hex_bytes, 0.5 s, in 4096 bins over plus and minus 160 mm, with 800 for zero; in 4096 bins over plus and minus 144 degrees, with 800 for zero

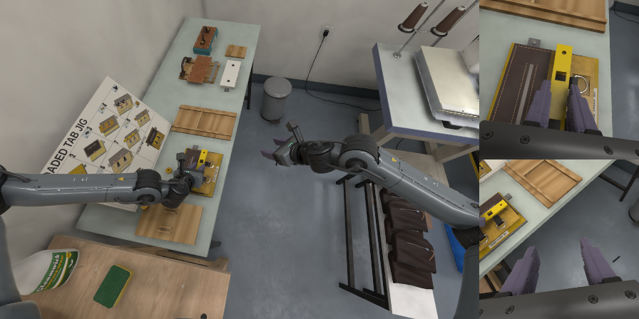R 112 570 304, -49 71 51, 72 0 69, 58. L -165 673 269, 13 72 68, 98 0 -19, 25. Base. Camera 1551, 0 91 41, 100 0 0

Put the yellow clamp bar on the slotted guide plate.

80080080080080080062C7B2801857802808801FFC800800800
